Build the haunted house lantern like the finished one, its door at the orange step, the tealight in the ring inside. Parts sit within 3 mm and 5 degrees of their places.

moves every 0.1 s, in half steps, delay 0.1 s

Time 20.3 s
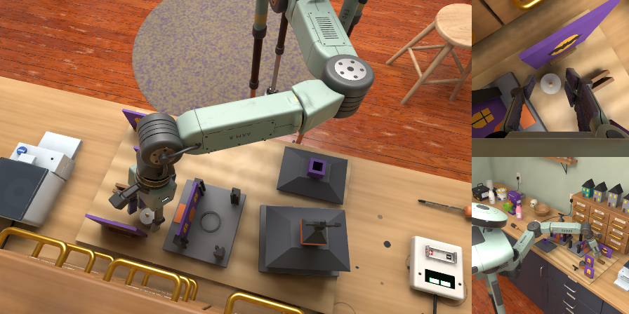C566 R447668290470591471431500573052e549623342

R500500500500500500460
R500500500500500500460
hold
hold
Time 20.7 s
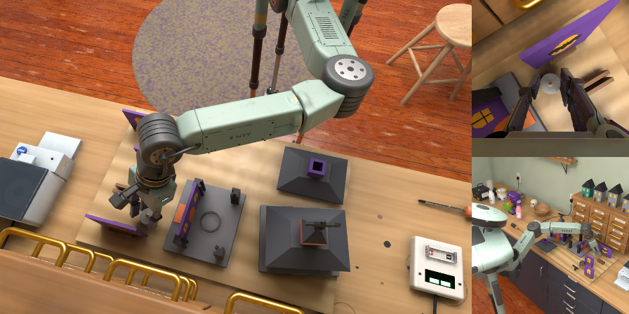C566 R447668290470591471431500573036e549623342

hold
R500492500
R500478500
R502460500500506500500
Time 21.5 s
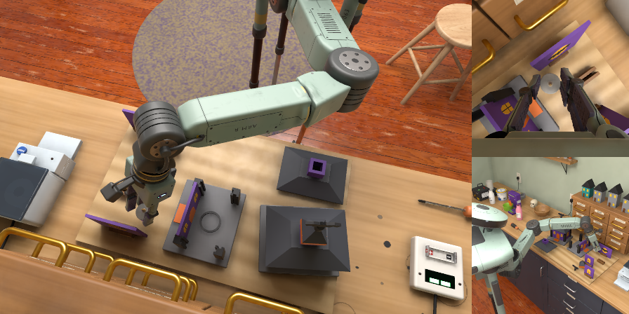C566 R449656290466591474441501580035e550619343

R532444496500532500500
R542452495502532500500
R552460493502534500500
R560470493500534500500
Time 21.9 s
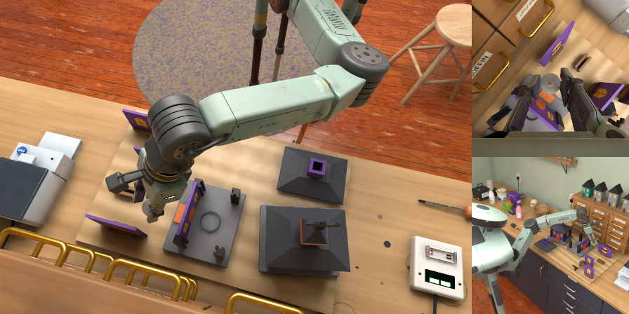C566 R456644290461591484461500592035e553617344

R566480493500534500500
R573488494500534500500
R572496492500536500500
R568508493500536500500
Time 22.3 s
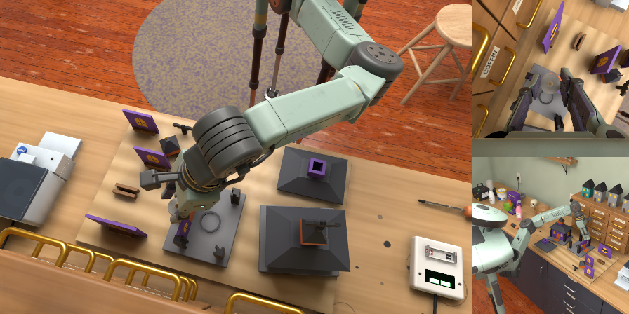C566 R471640288458591494486501599035e560618346

R556520494502530500500
R538536496500528498500
R520548499500528498500
R510558499500528500500
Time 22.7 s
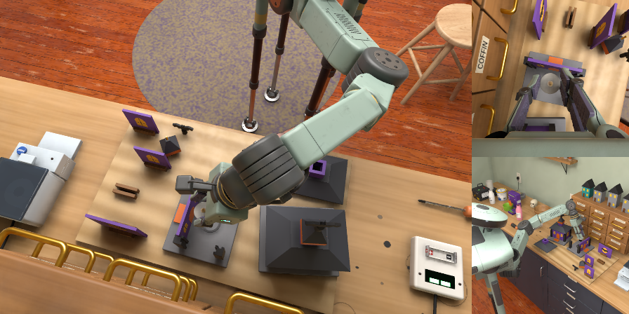C566 R482646287458591503509501600035e565623346

R504564499500526500500
R502560500500520500500
R500548500500512500500
R500532500
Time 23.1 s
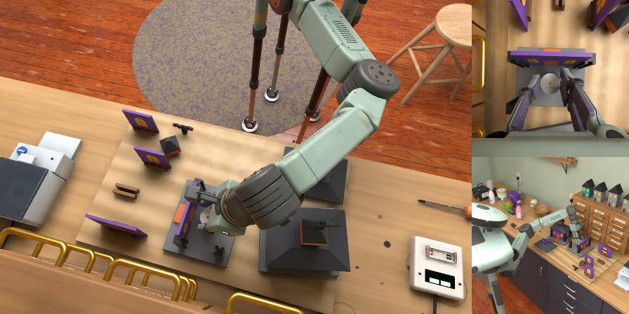C566 R483658287459590511526500597035e564630345

R500514500
hold
hold
R500502500500500498500
R498506500
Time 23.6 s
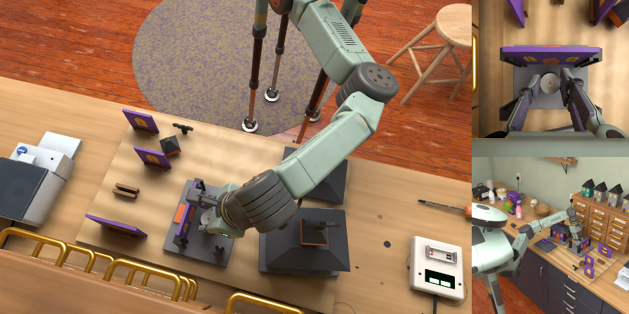C566 R483661287459591511527500596035e565632345

R498510500500500498500
R498512500
R500512500
R500512500
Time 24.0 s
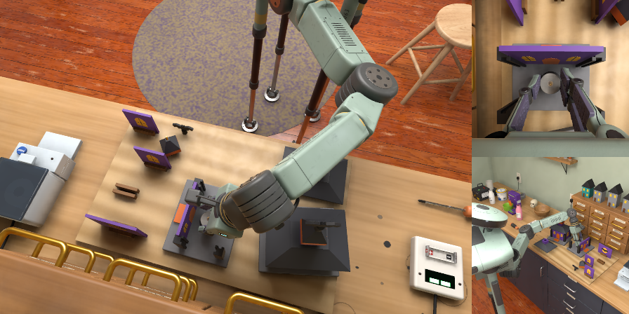C566 R482663287460591511527500596035e565633345

R500512500
hold
R500500500
hold
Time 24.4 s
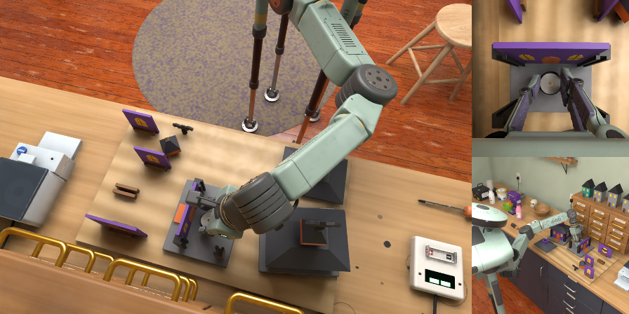C566 R482665287460591511527500596035e565634345

hold
hold
hold
hold
R500500500500500500514
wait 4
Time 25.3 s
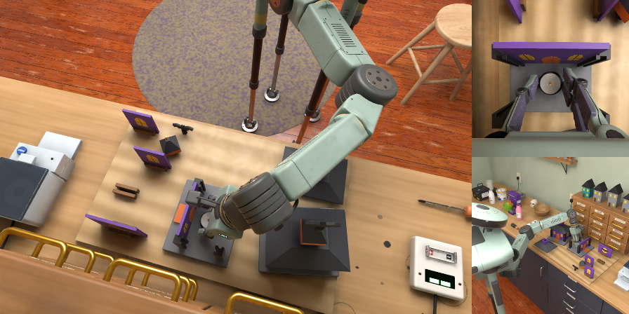C566 R482665287460591511527500596050e565634345

R500492500
R500480500500500500474
R500460502
R500440502
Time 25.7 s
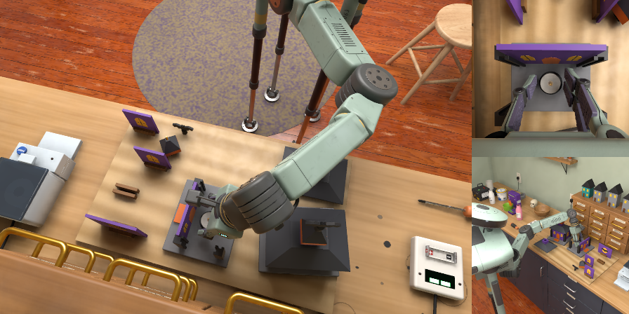C566 R482663287460591511527500596049e565633345

R500434500
R498440500
R490452511
R482466525
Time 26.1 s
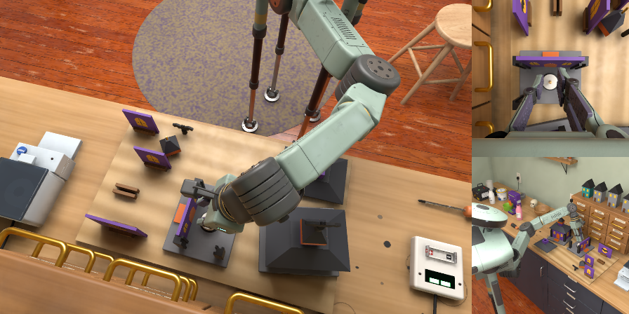C566 R482650287460591511527500596024e562626345

R467478548
R453486568
R442492581
R437496586
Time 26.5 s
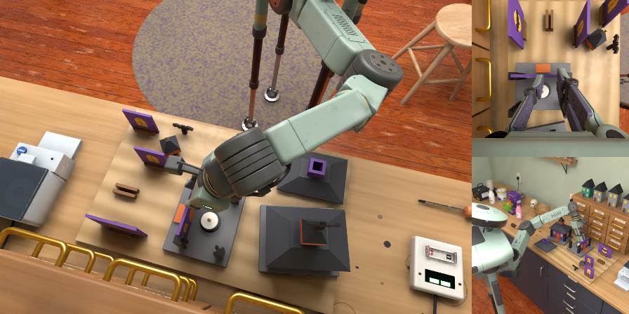C566 R475645297460591511527500596024e563623345

R435498591
R435500591502500501500
R434500589
R437500591
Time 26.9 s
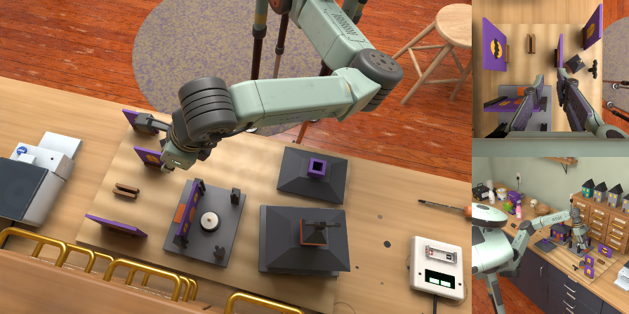C566 R462644316460591510526501596024e562622345

R437500591
R435500591500500502500
R439500584
R447502574
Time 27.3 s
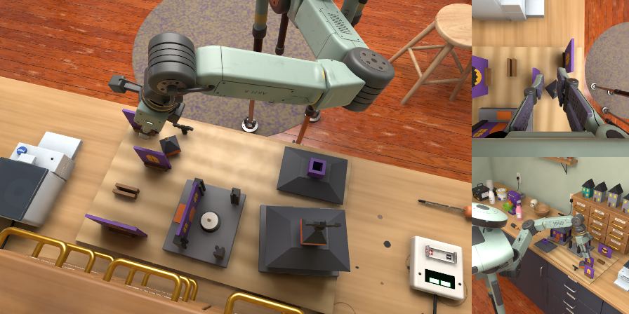C566 R448644335460591511526500596024e556620344

R461506556
R475512538
R488510518
R495504505
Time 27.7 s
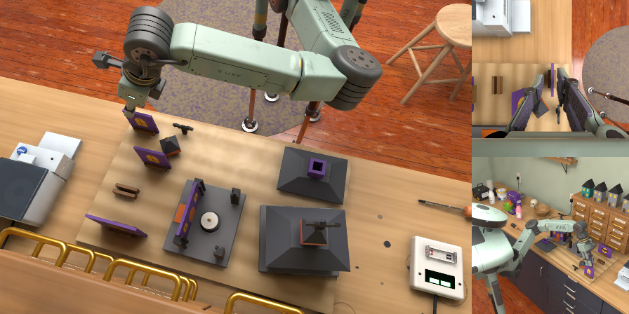C566 R439646348460591511526500597024e550618343

hold
R500500500
hold
R500510500
R500526500
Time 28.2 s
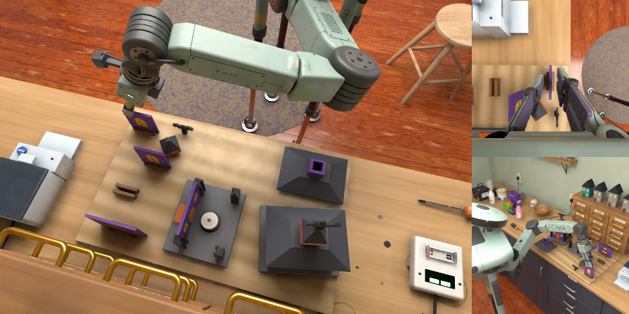C566 R438646349459591511526500596024e549618343

R500542500
R500554500
R501548498
R502534500
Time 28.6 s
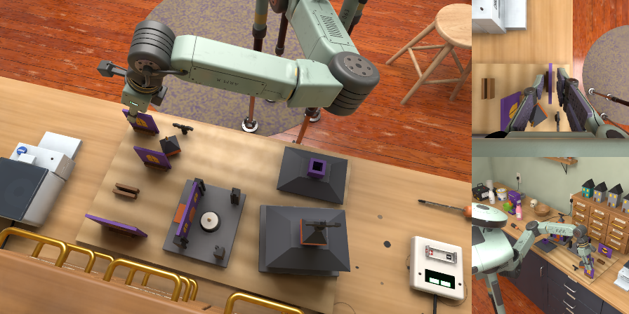C566 R438654349459591511526500596024e551622342

R500516500
hold
hold
R500500500500500500476
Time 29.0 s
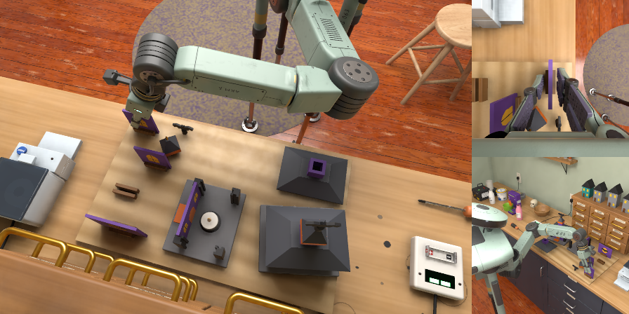C566 R438659349459591511526500596024e551625342

hold
hold
hold
hold
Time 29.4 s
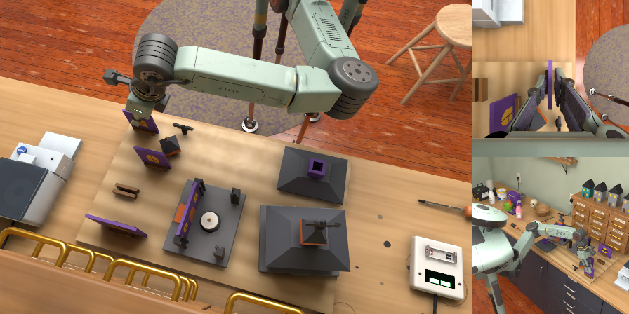C566 R438659349459591511526500596006e551625342

hold
hold
hold
R500496500
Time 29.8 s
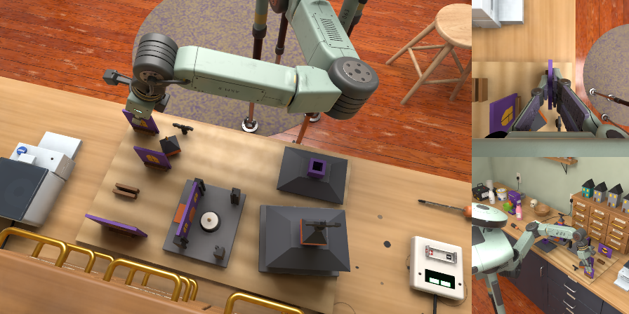C566 R438659349459591511526500596005e551625342

R500486500
R500474500
R501452498
R506436490
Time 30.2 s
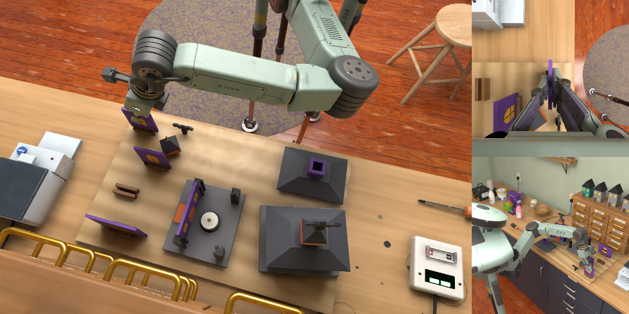C566 R438656349459591511526500596005e551623342

R512432476
R521434460
R532442438
R542452421
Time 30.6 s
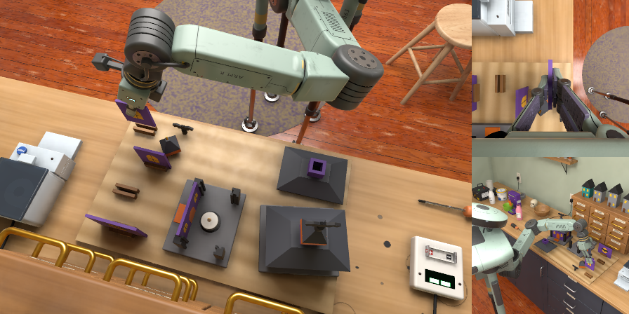C566 R441642344459591511526500596005e551617343

R547462409
R546472408500500500500
R548480405
R548488407
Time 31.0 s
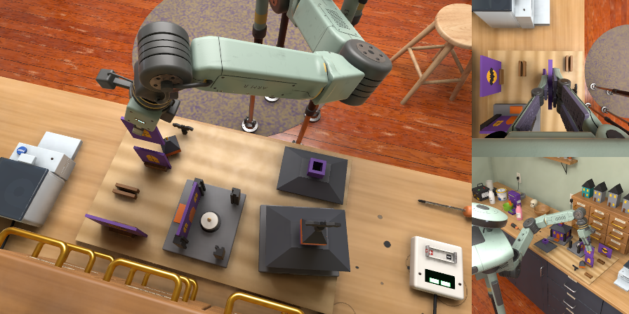C566 R452633323459590512527500596005e554615344

R550492405
R550494405
R548496405
R549498403
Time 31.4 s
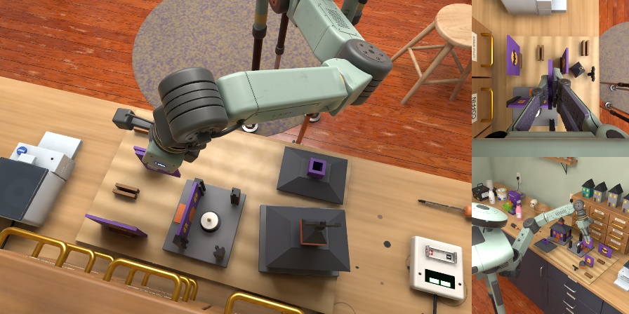C566 R463631303459590512527500596005e552615344

R548500405
R548502407
R545502410498500499500
R538506422
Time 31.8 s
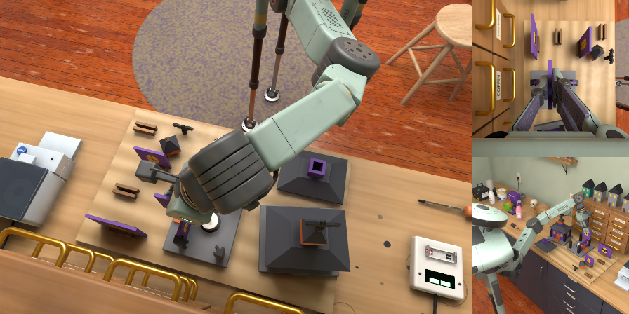C566 R473631282459590512527499596005e543612343

R525512446
R513514472
R505510486
hold
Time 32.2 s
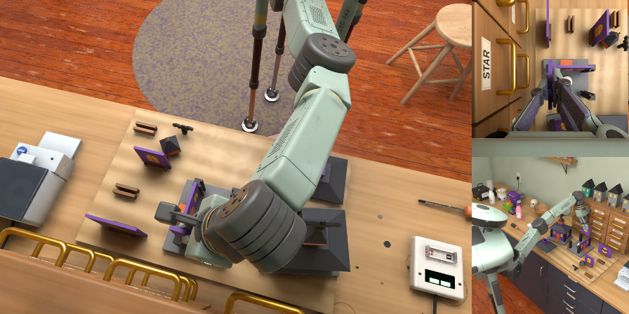C566 R478633273459591512527500596005e535611344

R498502500
hold
hold
hold
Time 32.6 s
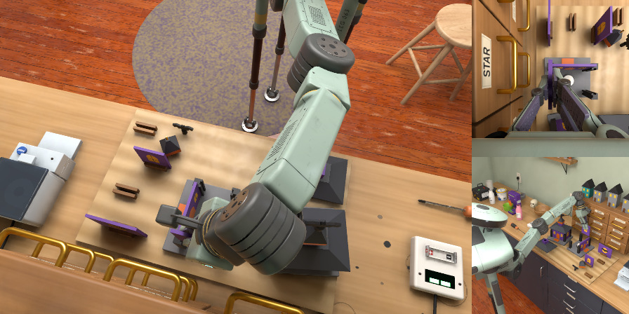C566 R478634272459591511527500596005e535611343

R498504500
R498510500
R500512500
R500512502
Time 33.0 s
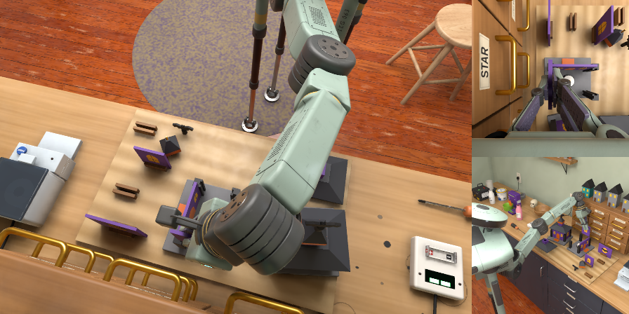C566 R478635272459591511527500596005e536612343

R500510502500500502500
R500510500
R500512498
R500512500
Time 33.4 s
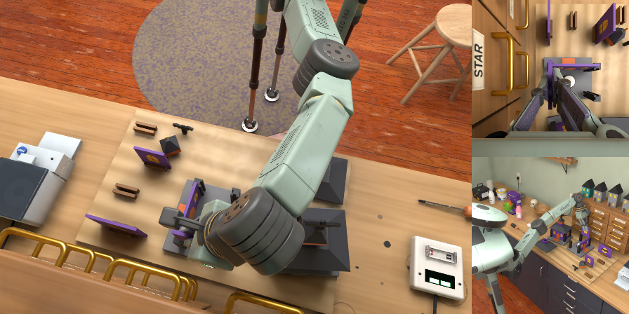C566 R478637273459590511527500596005e538613343

R500512500
R500512500
R502510500
R500508500
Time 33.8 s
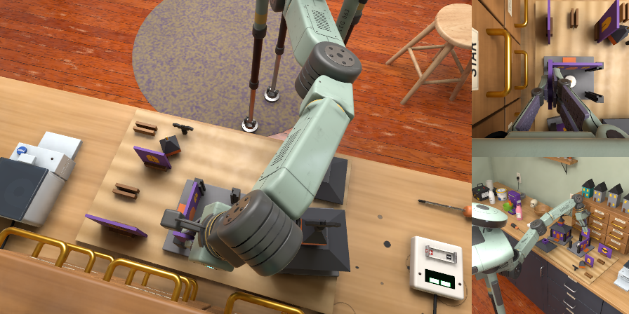C566 R478640272459590511527500596005e540615342

hold
hold
hold
R500514500
R500530500
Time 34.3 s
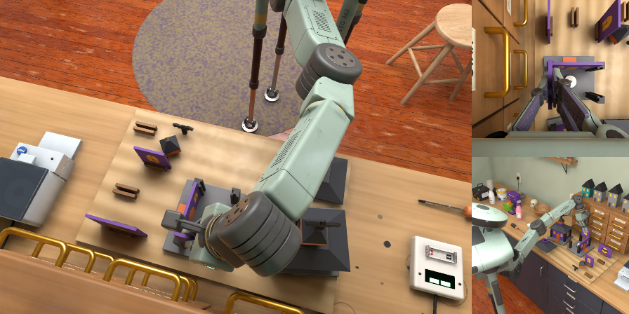C566 R478641272459590511527500596005e540616342

R500548500
R500558500
R500552500
R500536500
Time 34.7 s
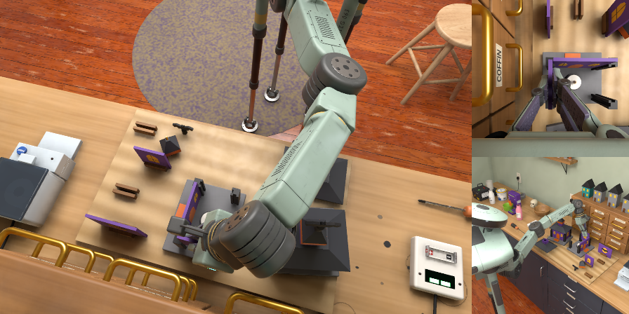C566 R478652272459590511527500596005e545623342

R500522500
R500512500500500500514
R500506500
hold
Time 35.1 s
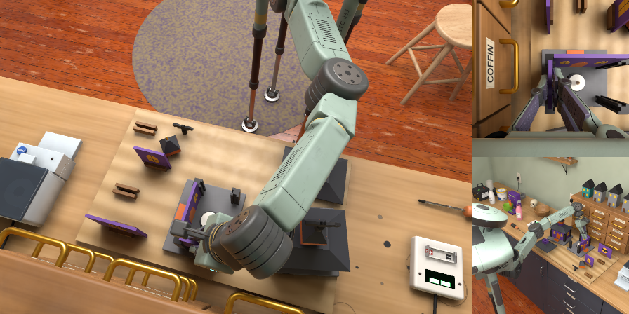C566 R478656273459590511527500596014e546625341

hold
hold
R500490500
R500476500
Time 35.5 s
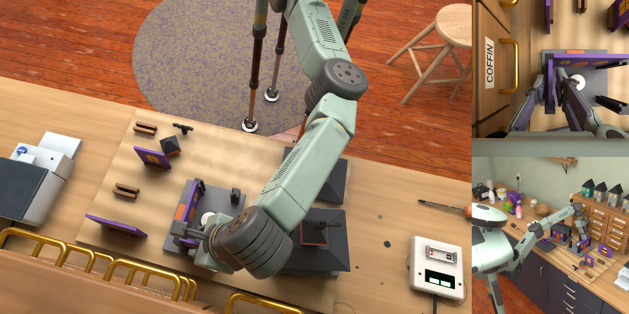C566 R478655272459590511527500596020e546625341

R500456500
R499444502500500500504
R493448512
R486460524500500502500
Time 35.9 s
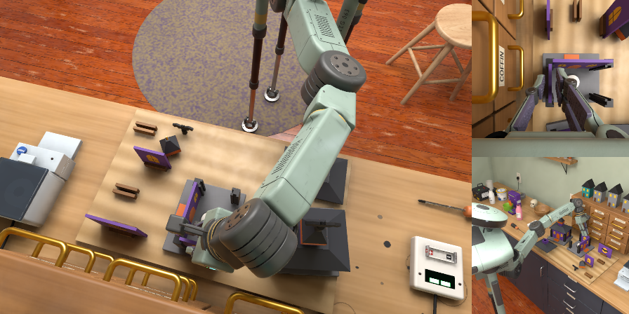C566 R478646273459590512527500596021e543620342

R471474547502500508500
R458484569503500512500
R450492585504500515500
R449496590504500517500
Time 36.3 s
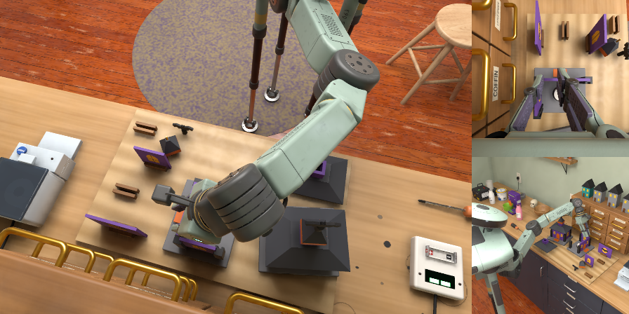C566 R471641284454588512527501596024e550620343

R447500592506500517500
R446500594506500517500
R445500593507500519500
R445502593507502519500
